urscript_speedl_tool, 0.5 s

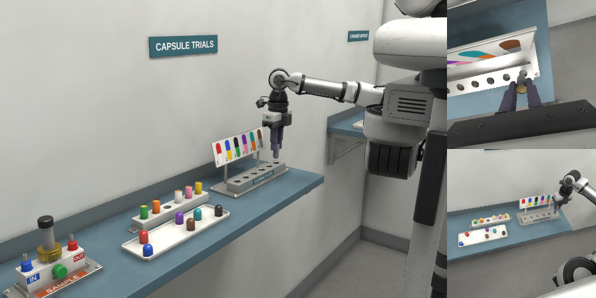R 176 387 1312, 0 100 0, 63 0 78, 19. Base. Camera 484, 0 29 96, 100 0 0

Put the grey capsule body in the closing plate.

speedl(in_tool([-0.001, 0.008, -0.001, 0.00, 0.00, 0.00]), a=5)
rq_move(218)
set_base([0.000, 0.000, 0.000])
